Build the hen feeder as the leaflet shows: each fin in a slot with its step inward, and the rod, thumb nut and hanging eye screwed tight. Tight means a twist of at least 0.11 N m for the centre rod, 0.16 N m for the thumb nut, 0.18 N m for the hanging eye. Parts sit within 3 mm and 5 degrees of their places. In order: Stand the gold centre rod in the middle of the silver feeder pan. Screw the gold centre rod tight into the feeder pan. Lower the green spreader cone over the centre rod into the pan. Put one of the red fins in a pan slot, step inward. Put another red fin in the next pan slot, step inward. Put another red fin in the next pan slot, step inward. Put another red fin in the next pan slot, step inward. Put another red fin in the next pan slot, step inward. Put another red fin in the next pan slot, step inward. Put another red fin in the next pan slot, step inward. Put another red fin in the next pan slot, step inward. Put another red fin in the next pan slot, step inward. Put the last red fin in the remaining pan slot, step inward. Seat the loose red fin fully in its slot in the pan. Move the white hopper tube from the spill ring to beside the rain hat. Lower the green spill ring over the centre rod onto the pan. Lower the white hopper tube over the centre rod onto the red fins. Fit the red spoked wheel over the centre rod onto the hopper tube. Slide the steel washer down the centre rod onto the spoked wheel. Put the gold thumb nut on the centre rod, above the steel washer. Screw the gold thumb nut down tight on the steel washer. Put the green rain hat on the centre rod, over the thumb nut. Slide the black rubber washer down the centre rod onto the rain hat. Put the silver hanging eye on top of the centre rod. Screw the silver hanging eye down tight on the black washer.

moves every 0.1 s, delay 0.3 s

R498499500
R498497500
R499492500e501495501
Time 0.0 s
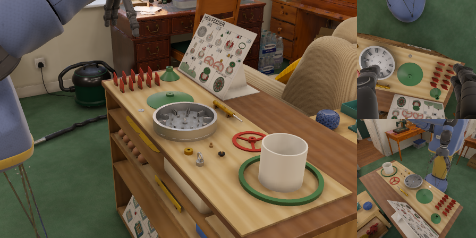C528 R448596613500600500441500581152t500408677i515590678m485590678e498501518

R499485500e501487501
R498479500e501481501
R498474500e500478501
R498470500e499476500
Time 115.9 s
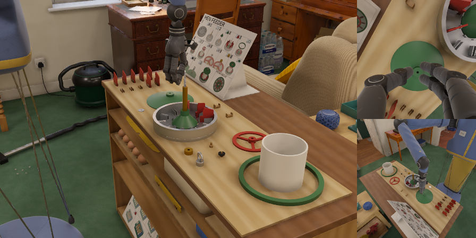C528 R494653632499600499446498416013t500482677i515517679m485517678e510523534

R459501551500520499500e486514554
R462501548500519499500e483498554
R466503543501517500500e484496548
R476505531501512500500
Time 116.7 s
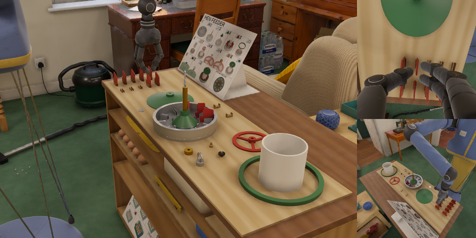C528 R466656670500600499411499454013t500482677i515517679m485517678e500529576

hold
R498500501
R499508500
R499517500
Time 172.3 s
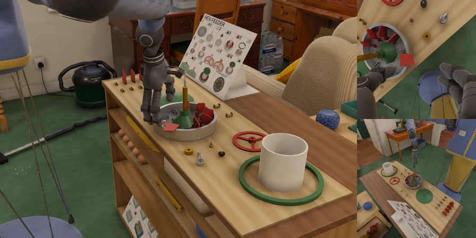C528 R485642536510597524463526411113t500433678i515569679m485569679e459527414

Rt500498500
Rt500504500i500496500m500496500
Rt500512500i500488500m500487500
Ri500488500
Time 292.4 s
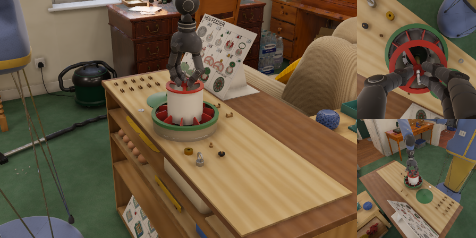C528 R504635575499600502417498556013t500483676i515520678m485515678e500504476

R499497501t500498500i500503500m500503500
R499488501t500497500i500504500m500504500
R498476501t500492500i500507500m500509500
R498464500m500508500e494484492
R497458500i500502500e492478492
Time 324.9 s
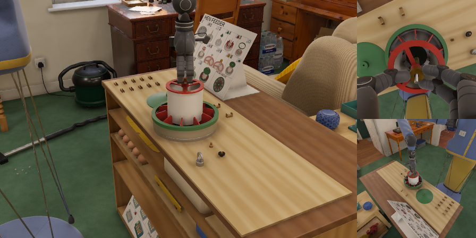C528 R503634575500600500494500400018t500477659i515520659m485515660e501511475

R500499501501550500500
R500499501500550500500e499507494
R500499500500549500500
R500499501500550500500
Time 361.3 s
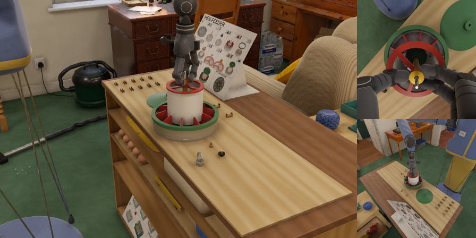C528 R503636575499600501538500593019t500476659i515516661m485518661e501514474

R498465503500499500500t500497500i500510500m500508500e494465501
R496472511500495500500i500504500m500503500
R494483521499490500500
R491498534499484500500
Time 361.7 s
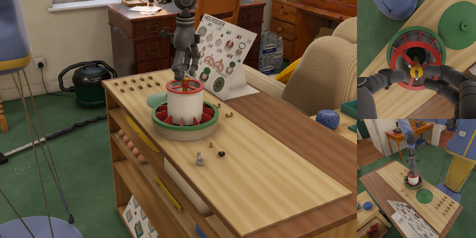C528 R503629575499600501539500592039t500466658i515527660m485528660e500508474

R488510546500479500500e514501547
R485522552500476500500i500499500e515506556
R484528554500474499500e514511561
R485535552500475499500e512519559
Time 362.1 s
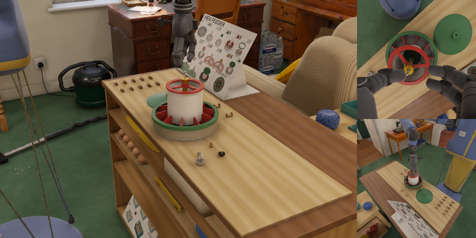C528 R501622584500600501525500597041t500467659i515531660m485531660e501500483

R486539549501477499500e510526554
R487543546501478500500e507528552
R487545544501479500500e505532550
R488543540501481499500e503538543
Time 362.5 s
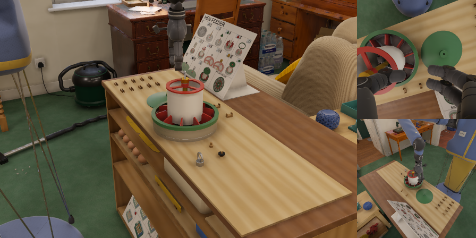C528 R496634606500600499489501599041t500468659i515530660m485531660e507504509

R490540535502483499500e501535535
R492533525502488499500e499528527
R495525515501493499500
R497513507501497499500
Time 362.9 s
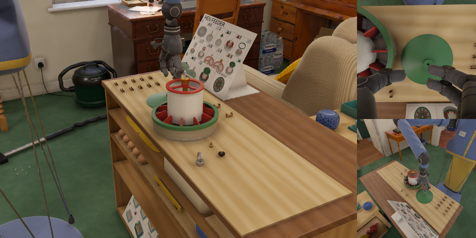C528 R491652624499600499460501592040t500468659i515530660m485531660e510516531

R499504503
hold
hold
R499509499
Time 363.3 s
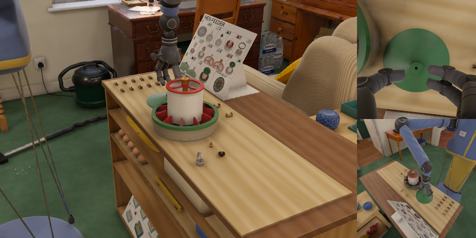C528 R489664632500600500449500586040t500468659i515530660m485531660e509525540

R499520499
R499525499
R500520500
R499512499
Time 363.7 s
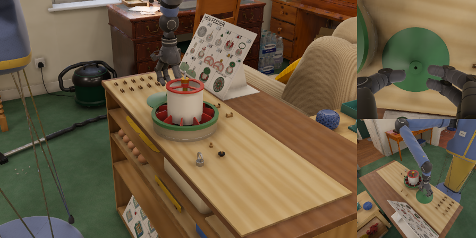C528 R489665632500600500449500586040t500468659i515530660m485531660e509526540

hold
hold
Rt500504500i500496500m500496500
Rt500505500m500495500
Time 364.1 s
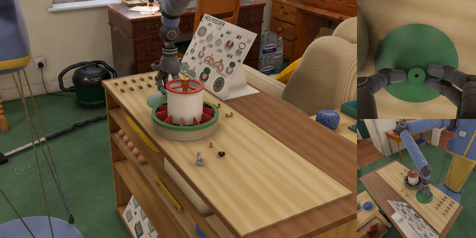C528 R490674632500600500449500586040t500468658i515530660m485531660e509532541

Ri500495500
Rt500503500i500496500m500495500
R499501500i500496501
Rt500502501i500496501m500495501e501500502
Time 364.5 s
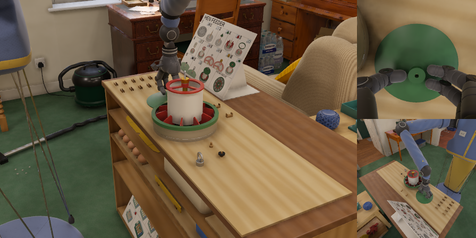C528 R490673631500600500449500586036t500470658i515529659m485528660e509532541

Rt500503501i500496501m500496501
Rt500499500i500495500m500495500
Ri500495500m500495500
Rt500498500i500495500m500495500
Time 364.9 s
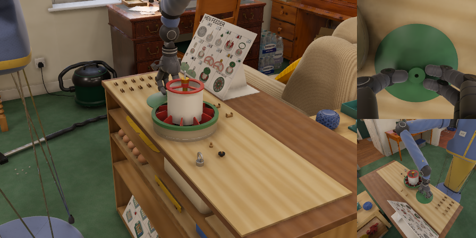C528 R490673632500600501449500586030t500472658i515525660m485524660e509532541

Rm500495500
Ri500501501
Rt500504500i500499500m500499500
Rt500508498i500496499m500497499
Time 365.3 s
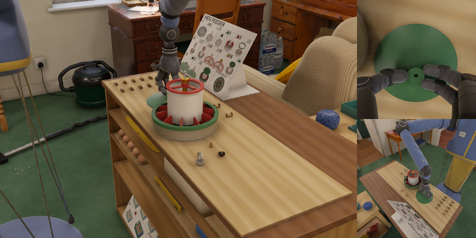C528 R489673632500600501449499586027t500471658i515522659m485519660e509531541

Rt500511496i500493497m500494497
R499500499i500492497m500493497
R499493499t500510497i500491497m500492497
R499482499
R499468498t500506498i500493497m500494497
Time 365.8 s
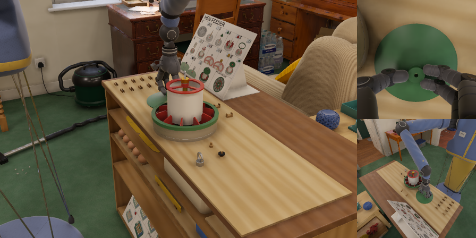C528 R490673632500600501449499586024t500474658i515521659m485519659e509531541

R500458497500499500500e500472492
R500453494t500507497i500492496m500493496
R501452491499498500500t500508497i500491496m500492496
R502456486499497500500t500509496i500490495
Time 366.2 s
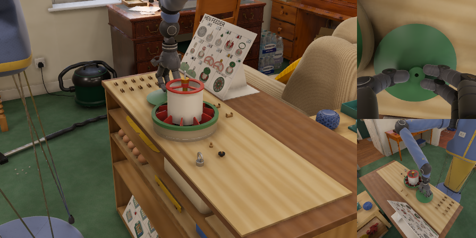C528 R490667631500600501449500586023t500475658i515522660m485519660e509527539

R504454484499497500500e498469477
R506453478499497501500e497468471
R505451474499496501500e496469465
R506454471499495500500e495472463
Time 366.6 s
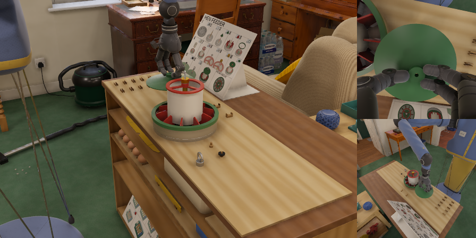C528 R490648627500600501446500584023t500475658i515522660m485519660e509514532

R507459469499494500500e493474464
R507465470499494501500
R506472472499495501500
R505484479499497500500
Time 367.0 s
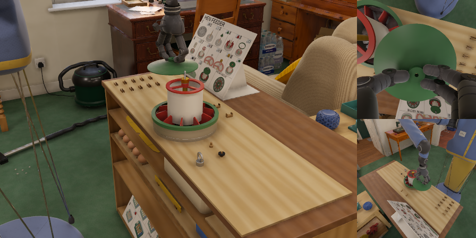C528 R493629617500600501441500581023t500475658i515522660m485519660e507501518

R502495487499498500500
R501499494
hold
hold
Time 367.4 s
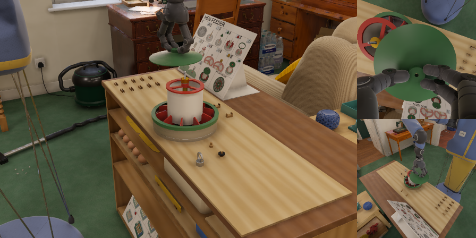C528 R496617605500600501436499577023t500475658i515522660m485519660e505494505

hold
R501499490
R504499480
R507498471501500501500e494502466
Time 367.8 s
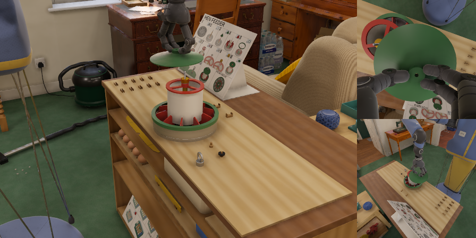C528 R497618603500600500435500576023t500475658i515522660m485519660e504494503

R508498466
R508498464501500501500
R508498466
R507499471501500500500
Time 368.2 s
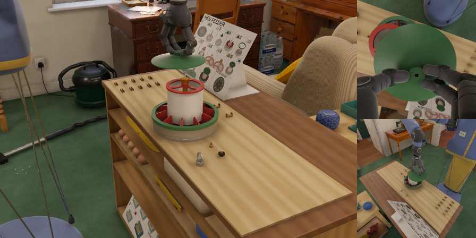C528 R498618596499600501435499576023t500475658i515522660m485519660e503494495

R506500476e492505472
R504504483e495506480
R502508489500500500500e497507488
R500512494e500510495
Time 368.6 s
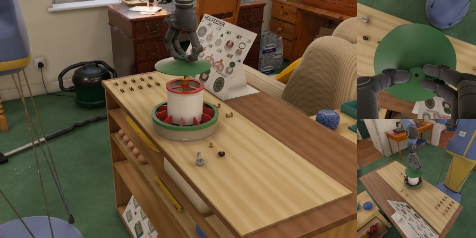C528 R502618582498600503435497576023t500475658i515522660m485519660e499496479

R500511498e501508498
R499507500
hold
Rt500508497i500489494m500491495
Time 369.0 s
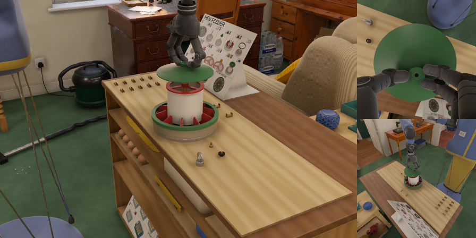C528 R504621576498600503435496576023t500475658i515522660m485519660e498499473

hold
R498499501
R498501501
R499503501
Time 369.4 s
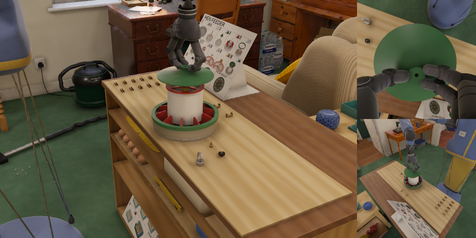C528 R504624576498600503435496576023t500475658i515522660m485518660e498500473

R499504500
R498504500
R498504500
R499503501
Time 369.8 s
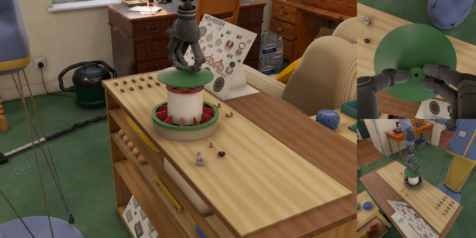C528 R504625576498600503435496576023t500475658i515522660m485518660e498500473

R499504501
R499504501
R498504501
R498504501
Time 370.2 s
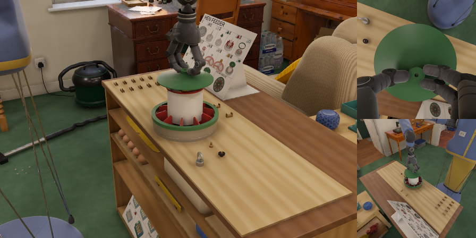C528 R504627576498600503435497576023t500475658i515522660m485518660e499502474

R498504500
R499504500
R499504501
R499503501
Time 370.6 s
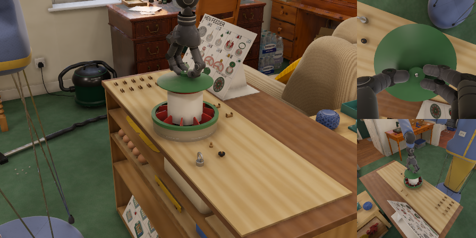C528 R504630576498600503435497576023t500475658i515522660m485518660e499503474

R499498500
hold
hold
hold
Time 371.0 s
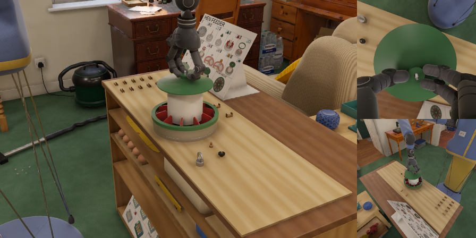C528 R504631576498600503435497576023t500474658i515521660m485518660e499504475

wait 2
Rt500507498i500490495m500492496
R499499501t500503499i500496498m500497498
Rt500499500i500501500m500501500
R498497501t500498500i500502500m500502500
R498489501t500497500i500503500m500503500
R499480500t500496500i500504500m500504500
R499473499t500495500i500507500m500510500
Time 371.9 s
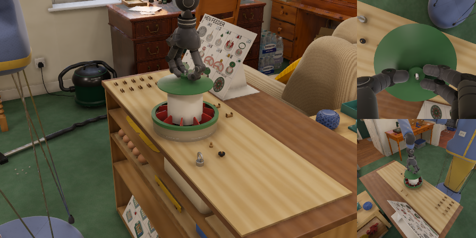C528 R504631576498600503435497576024t500474658i515522660m485519660e499504474

R500473495500498500500t500497500
R506481487500495500500e492493486
R511493477499493500500i500501500e491498480
R518505465499489500500e488505471
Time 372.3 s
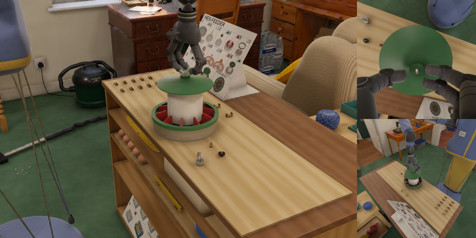C528 R504625575498600503435496576033t500469658i515527660m485524660e498502473

R522513457499486500500e487512467
R524518453499485499500e486515466
R523521454499486498500e486514469
R521523458499487498500
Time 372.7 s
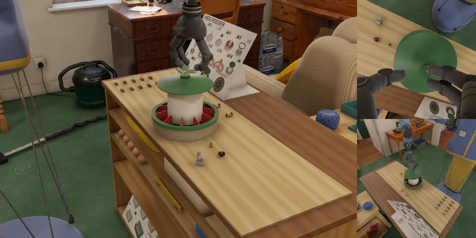C528 R509621566498600503427497569040t500468658i515530660m485530660e494500464

R518524464499488499500
R516528468499490499500
R515533470499491498500e494516486
R515540470499491498500e496516490
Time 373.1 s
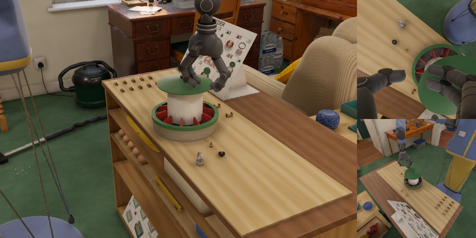C528 R519630547498600502415498552040t500468658i515530660m485530660e488506451

R514543473500491499500
R512546475500492499500
R511543478500493498500
R507535484500495498500
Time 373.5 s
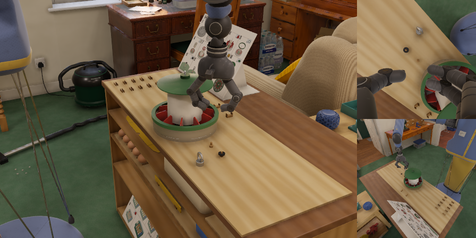C528 R526645533499600500408499539040t500468658i515530660m485530660e486512445

R503523491e499522497
R500511497500499499500e498517495
hold
hold
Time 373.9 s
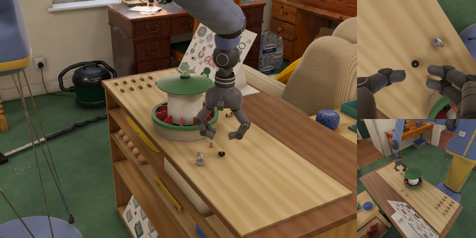C528 R531663524499600500404499529040t500468658i515530660m485530660e486520444

hold
R499510503t500505501i500496500m500496500e502512502
R500520505t500506501i500495500m500495500e504522504
R500525504t500505500i500495500m500495500e505521507
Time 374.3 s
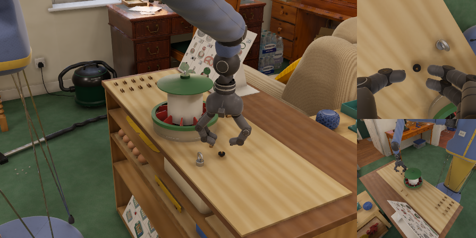C528 R531666522500600500404500528040t500468658i515530660m485530660e485524443

R500521502t500501499i500498499m500499499
R499511501t500501500i500499500m500499500
Rt500500499i500498499m500498499
R499498500t500503498i500495499m500495499
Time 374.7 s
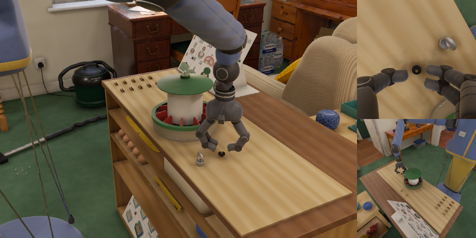C528 R531674524499600500404499528030t500473659i515526660m485526660e487530444

Rt500501500i500499500m500499500
Rt500500501i500501501m500501501
hold
hold
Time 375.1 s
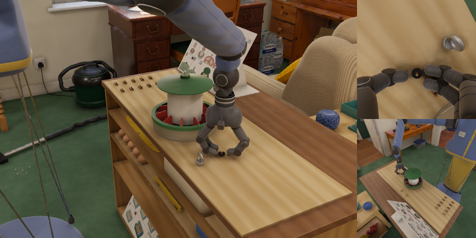C528 R532677524500600500404500528027t500474658i515523659m485524659e487531445

Ri500501500
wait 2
Rt500505500i500495500m500495500
hold
Ri500495500m500495500
Rt500503500i500495500m500495500
Ri500495500m500495500
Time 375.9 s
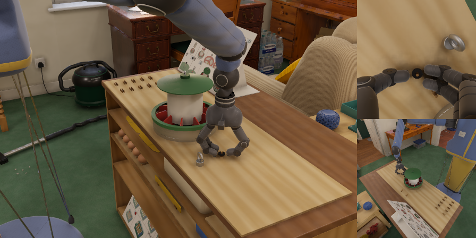C528 R532677524500600500404500528023t500477658i515522660m485522660e487532445

Rt500503500i500495500m500495500
Rt500503500i500495500m500495500
Rt500499500i500499500m500495500
Rm500495500
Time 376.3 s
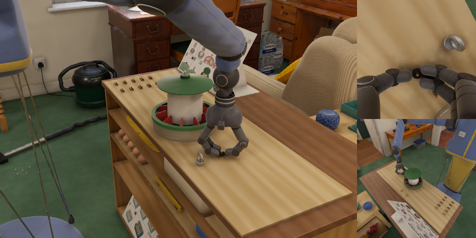C528 R532677524500600500404500528013t500481659i515516660m485516660e487532445

Ri500500499m500495500
Rt500502499i500498499m500500499
Rt500503499i500497499m500500499
R500496501
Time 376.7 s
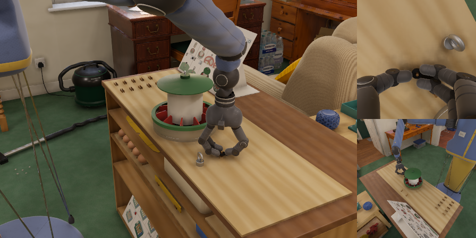C528 R532677524500600500404500528010t500480659i515515661m485510660e487531445

R500492501
R499486501t500502499
R498480502m500499500
R495470507500498500500t500502500i500496497
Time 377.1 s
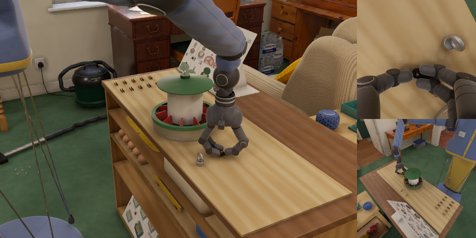C528 R532677524500600500404500528008t500482658i515515661m485510659e487531445

R492457514500496500500t500502499i500495497m500498499
R492469511499496500500t500500501i500499500m500500501
Rt500504501i500496501m500498501
Ri500496501
